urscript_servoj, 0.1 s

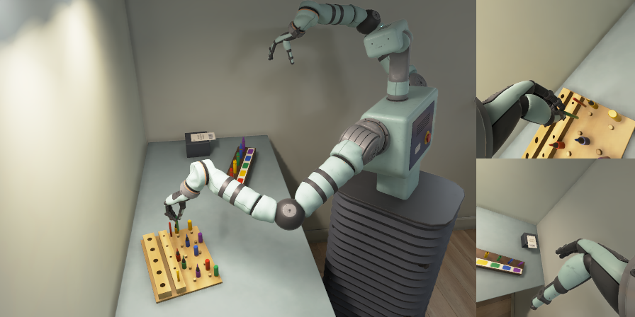R joints 142 40 -89 80 -110 101 -142, 490 21 496, 0 0 -100, 100 0 0, 81, tips 13 -10 103, 18 89 104, 3 90 105. L joints 18 60 13 82 62 -90 59, 486 622 115, 0 1 -100, -75 -66 -1, 0, tips 13 -33 105, 21 -45 105, 6 -44 105. Torso joints 240. Base. Camera -313 1270 934, 55 -66 -51, -78 -63 -2
servoj([2.4769, 0.7044, -1.5542, 1.3957, -1.9181, 1.7657, -2.4793]) # right
rq_move(0) # right
set_thumb([0.013, -0.010, 0.103]) # right
set_index([0.018, 0.089, 0.104]) # right
set_middle([0.003, 0.090, 0.105]) # right
servoj([0.3111, 1.0451, 0.2329, 1.4392, 1.0818, -1.5654, 1.0305]) # left
rq_move(255) # left
set_thumb([0.013, -0.033, 0.105]) # left
set_index([0.021, -0.045, 0.105]) # left
set_middle([0.006, -0.044, 0.105]) # left
set_torso([0.240])
set_base([0.000, 0.000, 0.0000])

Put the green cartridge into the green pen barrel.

servoj([0.3389, 1.0297, 0.1949, 1.5591, 1.1362, -1.6665, 1.1025]) # left
set_thumb([0.014, -0.036, 0.103]) # left
set_index([0.020, -0.043, 0.105]) # left
set_middle([0.005, -0.041, 0.104]) # left
set_base([0.000, 0.000, -0.0002])
